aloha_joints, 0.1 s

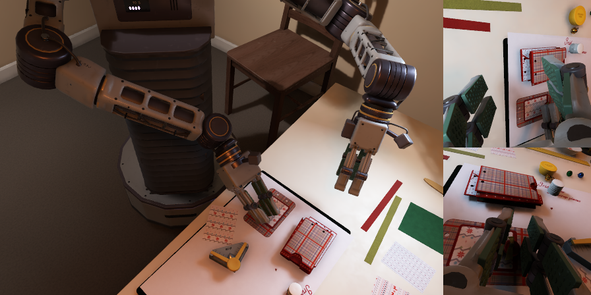R joints 82 -3 -114 77 -164 42 94, 629 264 39, 70 49 -51, 58 -82 0, 21. L joints 16 63 -7 102 73 -76 76, 604 449 124, 43 -23 -87, 77 -41 49, 70. Torso joints 256. Camera 1013 133 738, -65 4 -76, 7 100 0
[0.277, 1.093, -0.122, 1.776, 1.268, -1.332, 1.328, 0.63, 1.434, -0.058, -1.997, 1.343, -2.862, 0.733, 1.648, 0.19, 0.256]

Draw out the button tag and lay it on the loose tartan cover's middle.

[0.276, 1.092, -0.123, 1.775, 1.268, -1.331, 1.327, 0.63, 1.414, -0.046, -1.972, 1.346, -2.865, 0.738, 1.617, 0.14, 0.257]
